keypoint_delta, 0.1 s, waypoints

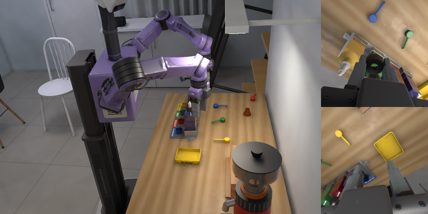R 102 674 1075, 0 100 0, -60 0 -80, 50. L 169 711 1433, 1 100 0, 28 -1 -96, 33. Base. Camera 905, -5 51 86, 100 10 0

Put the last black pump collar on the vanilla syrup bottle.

R500500500500499500499499501 L456460539517500526479500478 B500500500
